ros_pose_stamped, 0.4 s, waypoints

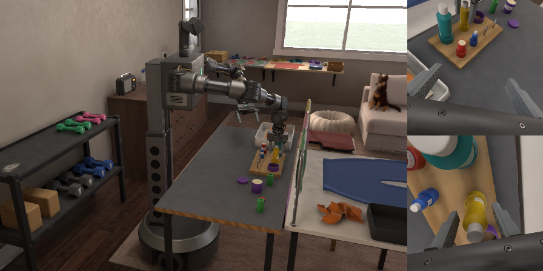R 609 -117 86, 0 0 -100, 99 -14 0, 56. L 434 113 179, 32 -71 -63, -91 -41 0, 107. Base. Camera 524 -2008 906, -16 92 -36, 98 18 1
right_pose: {position: {x: 0.6089, y: -0.1168, z: 0.0857}, orientation: {x: -0.756, y: -0.654, z: 0.000, w: 0.001}}
right_gripper: {position: 0.0557}
left_pose: {position: {x: 0.4342, y: 0.1128, z: 0.1791}, orientation: {x: 0.758, y: -0.492, z: 0.360, w: 0.232}}
left_gripper: {position: 0.1074}
base: {forward: 0.0000, left: 0.0000, turn_left: 0.000}

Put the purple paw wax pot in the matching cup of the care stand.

right_pose: {position: {x: 0.6049, y: -0.1226, z: 0.1007}, orientation: {x: -0.760, y: -0.650, z: -0.001, w: -0.002}}
right_gripper: {position: 0.0617}
left_pose: {position: {x: 0.4335, y: 0.1137, z: 0.1795}, orientation: {x: 0.758, y: -0.493, z: 0.358, w: 0.234}}
base: {forward: 0.0003, left: 0.0000, turn_left: -0.001}
